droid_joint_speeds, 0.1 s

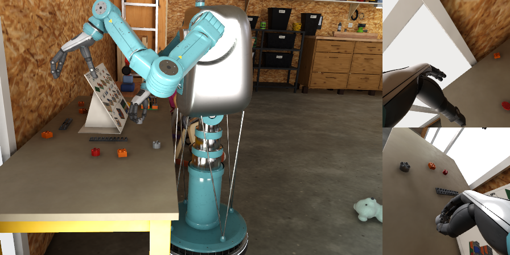R joints 45 43 -87 127 13 -60 48, 319 -63 778, 0 0 -100, 71 71 0, 24, tips 15 27 124, 22 67 125, 4 67 125. L joints 48 50 -16 119 47 -101 36, 501 329 1041, 0 0 -100, -100 -8 0, 96, tips 15 12 123, 21 -106 124, 4 -106 125. Torso joints 301. Base. Camera 234 1419 1223, -10 -95 -31, -99 9 5

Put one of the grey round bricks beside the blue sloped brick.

[0.04, 0.02, 0.04, 0.10, 0.07, -0.09, -0.01, 0.90, 0.000, 0.000, 0.000, 0.000, 0.000, 0.000, 0.000, 0.000, 0.000, 0.00, 0.00, 0.00, 0.00, 0.00, 0.00, 0.00, 0.00, 0.000, 0.000, 0.000, 0.000, 0.000, 0.000, 0.000, 0.000, 0.000, 0.000, 0.000, 0.000, 0.00]
